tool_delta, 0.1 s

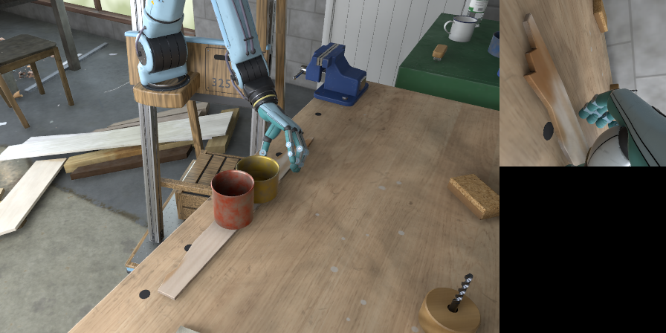R 72 562 769, -19 79 -58, 90 -9 -42, 65, tips 12 7 124, 21 87 126, 4 88 125, -12 88 122, -27 90 109. Camera 578, 0 60 80, 100 0 0

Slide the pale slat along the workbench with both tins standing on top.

R501499503499500500489t503507500i500494500m500493500r500493500l500494500
